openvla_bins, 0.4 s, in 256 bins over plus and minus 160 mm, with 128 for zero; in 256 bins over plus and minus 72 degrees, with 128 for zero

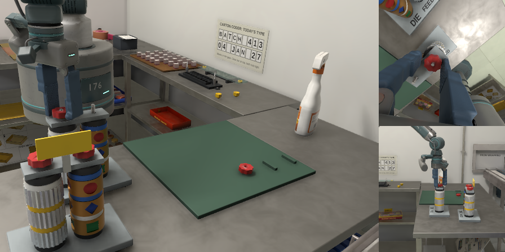R -285 -35 734, -6 91 41, -89 -23 39, 45. Camera 477, 7 -91 -41

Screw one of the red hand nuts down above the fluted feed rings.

129 129 127 129 121 125 64
